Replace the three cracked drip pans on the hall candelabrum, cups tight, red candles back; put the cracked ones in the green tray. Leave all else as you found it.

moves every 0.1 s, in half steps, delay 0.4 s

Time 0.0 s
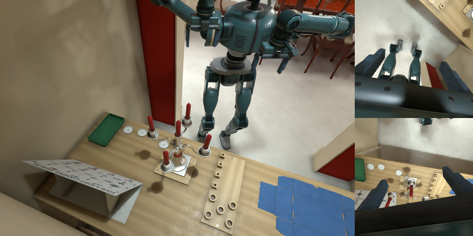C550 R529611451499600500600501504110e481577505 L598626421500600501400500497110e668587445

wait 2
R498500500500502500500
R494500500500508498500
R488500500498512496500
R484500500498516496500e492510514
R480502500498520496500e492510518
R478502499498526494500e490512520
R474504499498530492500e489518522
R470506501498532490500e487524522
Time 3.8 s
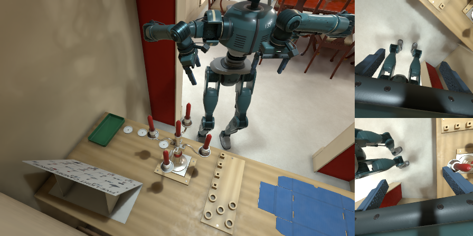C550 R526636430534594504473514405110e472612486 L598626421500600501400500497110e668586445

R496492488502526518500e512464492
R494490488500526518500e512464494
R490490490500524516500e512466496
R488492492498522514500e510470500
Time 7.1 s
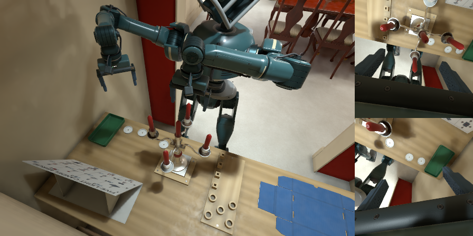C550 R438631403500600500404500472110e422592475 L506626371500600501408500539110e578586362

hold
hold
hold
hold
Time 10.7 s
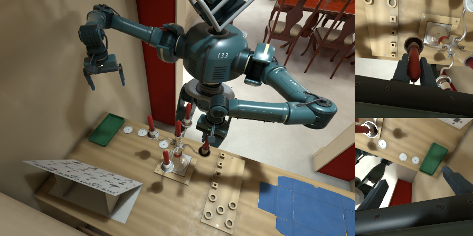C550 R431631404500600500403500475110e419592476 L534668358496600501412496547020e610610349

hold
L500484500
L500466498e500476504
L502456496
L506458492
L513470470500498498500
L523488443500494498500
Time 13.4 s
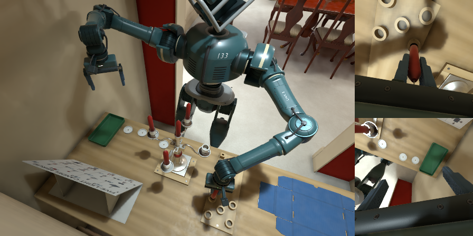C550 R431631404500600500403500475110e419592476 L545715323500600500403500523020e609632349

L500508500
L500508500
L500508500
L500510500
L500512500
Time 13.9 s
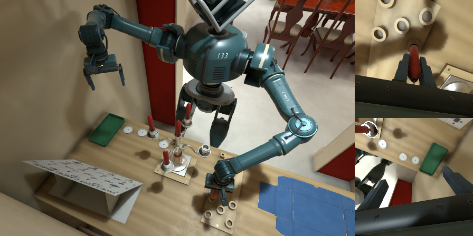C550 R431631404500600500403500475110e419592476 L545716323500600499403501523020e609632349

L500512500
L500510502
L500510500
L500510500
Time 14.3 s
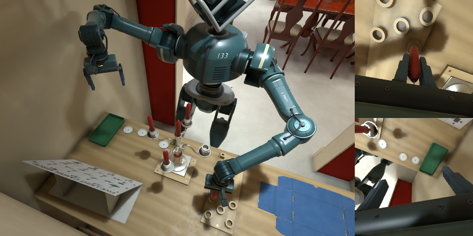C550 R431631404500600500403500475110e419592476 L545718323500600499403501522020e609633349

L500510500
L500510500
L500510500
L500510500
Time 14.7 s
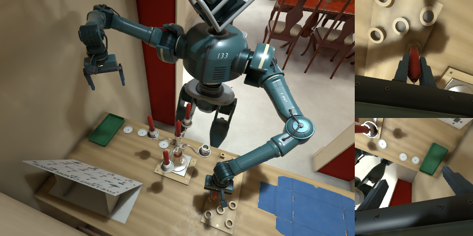C550 R431631404500600500403500475110e419592476 L545720323500600500403500523020e608634349

hold
L500500500
hold
hold
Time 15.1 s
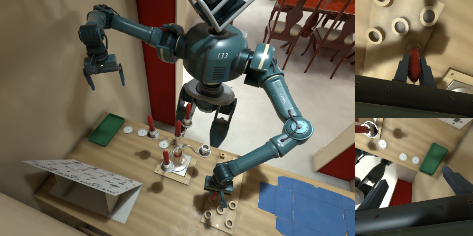C550 R431631404500600500403500475110e419592476 L545722323500600499403501523020e608635349

hold
hold
hold
L500500500500500500510
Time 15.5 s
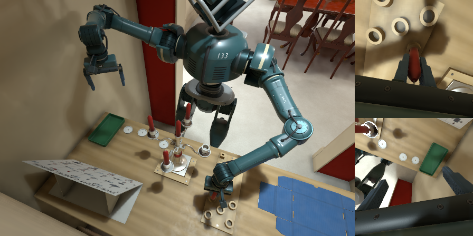C550 R431631404500600500403500475110e419592476 L545722323500600499403501523020e608635349

hold
hold
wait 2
L500484500
L500460500500500500516
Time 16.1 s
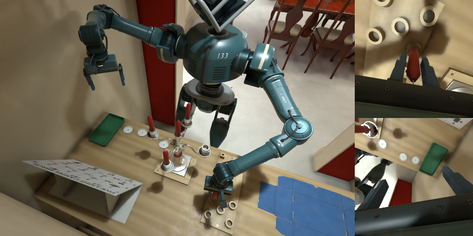C550 R431631404500600500403500475110e419592476 L545722323500600499403501523030e608635349

L500434502500506502500
L500416504500514502500
L498398512502526500500
L493382524502538500500
L489382544502546502500
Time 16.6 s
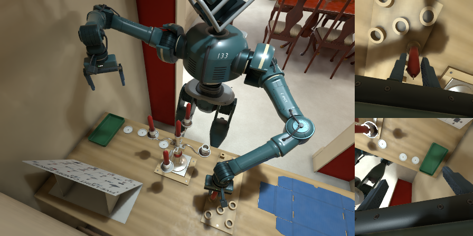C550 R431631404500600500403500475110e419592476 L545716323500600499403500523039e610632349

L485388560502552502500
L482400574502552502500
L474412587500552502500e500454502
L468438597500548502500
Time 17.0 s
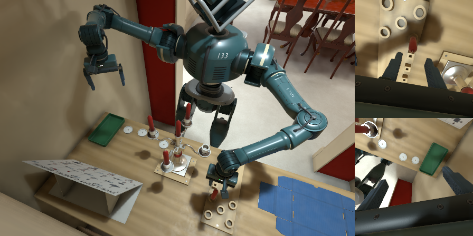C550 R431631404500600500403500475110e419592476 L544694327499600500410499543046e615622349

L462466599502540502500
L468496581502528502500
L475514557502518500500
L487518530502508500500
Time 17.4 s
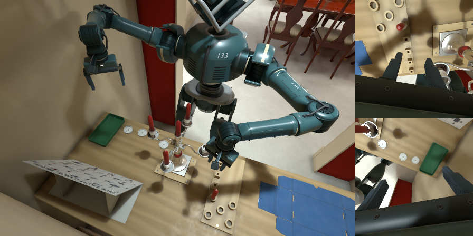C550 R431631404500600500403500475110e419592476 L540674343497600500432498573046e615613349

hold
hold
L500500500500500500500
L500502500500500500496
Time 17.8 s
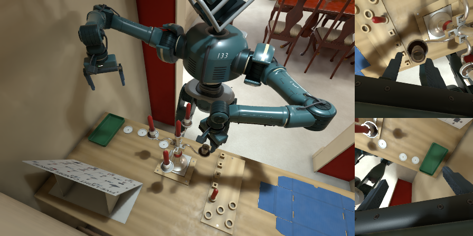C550 R431631404500600500403500475110e419592476 L534673358497600502447497585046e610613348

L498518500
L498540498
L498548498
L498542500
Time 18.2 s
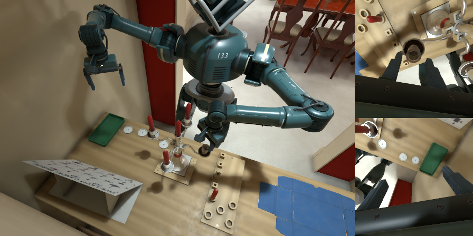C550 R431631404500600500403500475110e419592476 L533674359496600502447497585042e610613348

L498526502
hold
L500502500
L500500500500500500479
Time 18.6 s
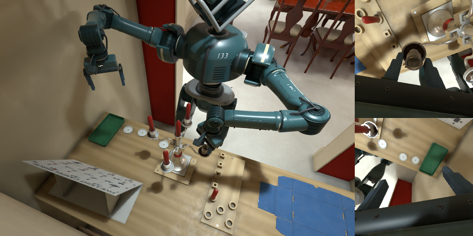C550 R431631404500600500403500475110e419592476 L533683358497600502447496585042e609618348

hold
hold
hold
L500500500
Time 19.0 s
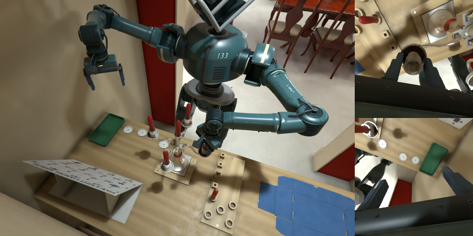C550 R431631404500600500403500475110e419592476 L533684358496600502447496585038e609618348

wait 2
L500500500500452500500
L500500500502404500500e502496500
L498500498504382500500
L498500500504382500500
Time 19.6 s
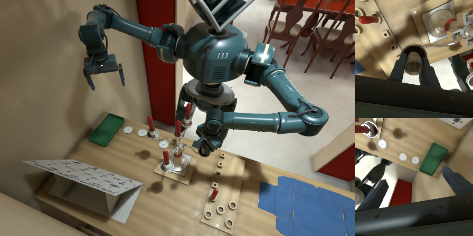C550 R431631404500600500403500475110e419592476 L533684358497600502447497585030e609618348

L500500500504380500500
Re502500500 L500500500504380500500e500498500
L500500500504380500500
L498500500504382500500
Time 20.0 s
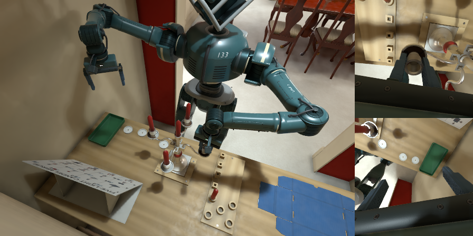C550 R431631404500600500403500475110e419591476 L533684358496600501403496525030e609618348

L498500500504380500500
L498500500504380500500e500498500
L498500500504380500500
L498500500504380500500
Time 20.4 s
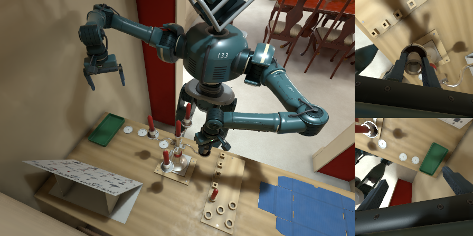C550 R431631404500600500403500475110e419591476 L533684358496600501418498443030e609619348

L500500500504380500500
L500500500504380500500e502500500
L500500500504378500500
L498500500504380500500
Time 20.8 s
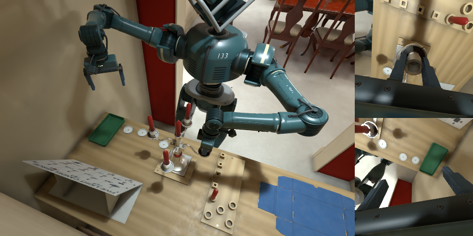C550 R431631404500600500403500475110e419592476 L533684358497600501491501400030e609619348

L498500500504380500500e500500500
L498500500504380500500
L500500500504380500500
Re502500500 L500500500506380500500e500500500
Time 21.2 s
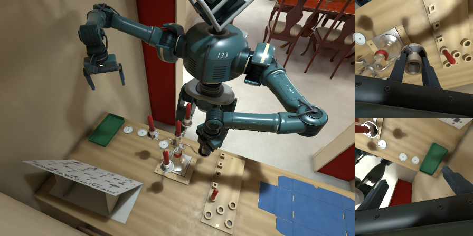C550 R431631404500600500403500475110e419591476 L533684358497600501569503428030e609620348

L500500500506380500500
L500498500504380498500
L500498500504380498500
L500500500504388500510e500498502
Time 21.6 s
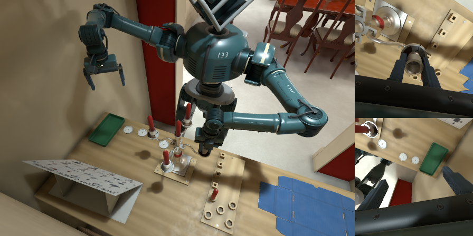C550 R431631404500600500403500475110e419591476 L533684358496600501600504507030e609620348

L500500500502428500508
L500500500502476500500
L500500500500540500500
L500500500496590500500
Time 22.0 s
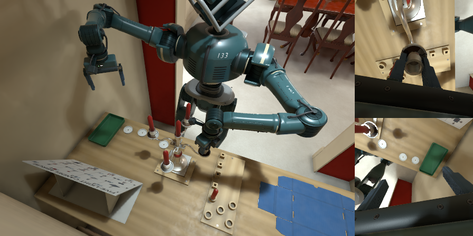C550 R431631404500600500403500475110e419591476 L533684358496600501562501579035e609620348

L500500500496612502500
L500500500496618502500
L500500500496614500500
L500500500494616500500e494494500
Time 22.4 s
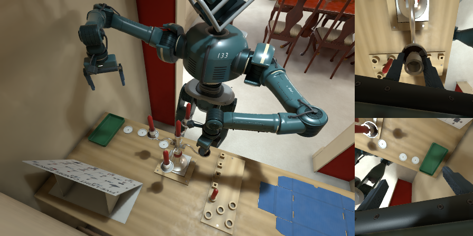C550 R431631404500600500403500475110e419591476 L533684358497600502575502567038e609620348

L500500500496616500500
L500500500496616502500
L500500500496614502500
L500500500496616502500e502496500
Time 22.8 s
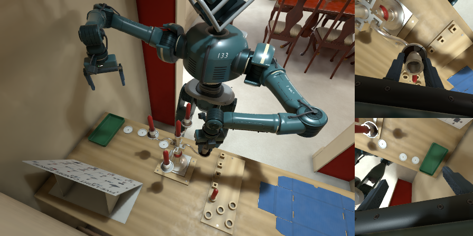C550 R431631404500600500403500475110e419591476 L533684358497600501599503489038e609620348

Re498506498 L500500500496616500500
L500500500496614500500
L500502500496616500500e498496500
L500498500496616502500
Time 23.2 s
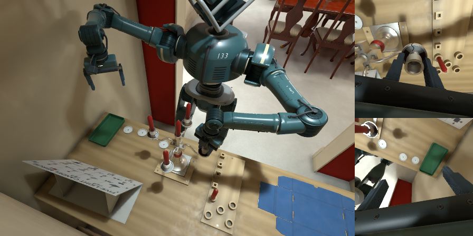C550 R431631404500600500403500475110e419591476 L533684358496600502558503419038e609619348

L500500500496616502500
L500500500496616502500
L500500500496616500500
L500500500496614500500e498494500
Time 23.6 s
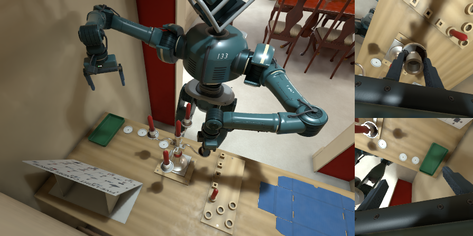C550 R431631404500600500403500475110e419592476 L533684358497600501479501402038e609619348

L500500500496616500500
L500500500496616502500
L500500500496614502500
L500500500496616500500
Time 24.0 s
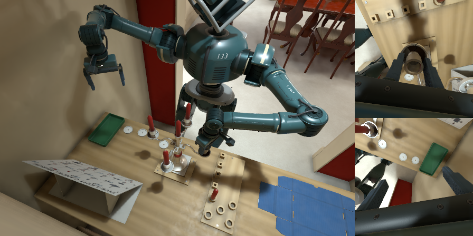C550 R431631404500600500403500475110e419592476 L533684358496600501414498450038e609619348

L500500500496616500500e496494500
L500500500496616500500
L500500500496614502500
L500500500496608502483
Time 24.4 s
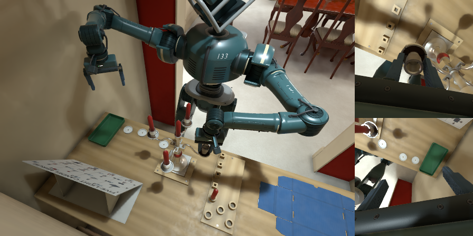C550 R431631404500600500403500475110e419592476 L533684358496600501405496530038e609619348

L500500500498570500500
hold
L500500500500504500500
hold
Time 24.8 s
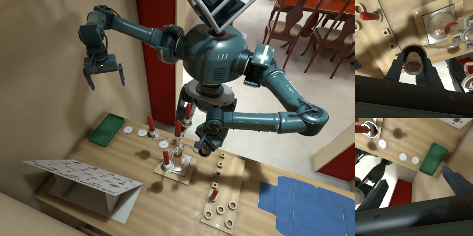C550 R431631404500600500403500475110e419593475 L533684358496600502457497590037e609619348

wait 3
L500500500500454500500
L500500500502408500500
L500500500504386498500
L500500500504384498500e496496500
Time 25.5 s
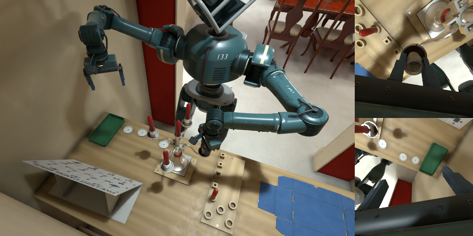C550 R431631404500600500403500475110e419593475 L533684358496600502468497595030e609619348

L500500500504384500500
L500500500504384500500
L498500500504386500500
L498500500504386500500
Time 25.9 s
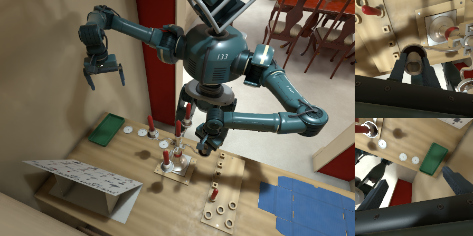C550 R431631404500600500403500475110e419593475 L533684358496600502419496558030e609619348

L500500500504384500500e498494500
L500500500504384500500
L498500500504384500500
L500500500504384500500
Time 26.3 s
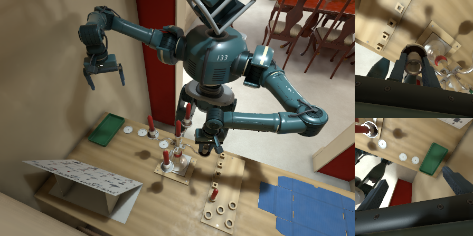C550 R431631404500600500403500475110e419593475 L533684358496600501402497479030e609619348

L498500500504384500500
L498500500504384500500e498498500
L498500500504384500500
L498500500504384500500
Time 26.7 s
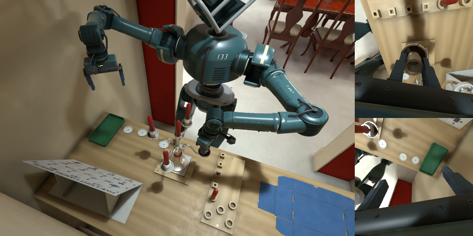C550 R431631404500600500403500475110e419593475 L533684358497600501450499413030e609619348

L500500500504384500500
L500500500504384500500e502500500
L500500500504384500500
L498500500504384500500e500496500
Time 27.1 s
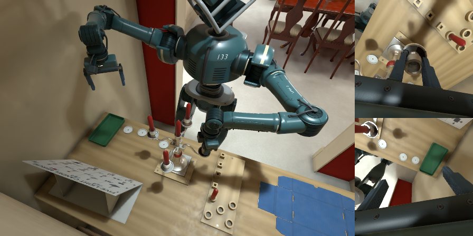C550 R431631404500600500403500475110e419593475 L533684358497600501531502405030e609619348

L500500500504384500500
L498500500504384498500
L500500500504384498500
L500500500504384500500e502496500
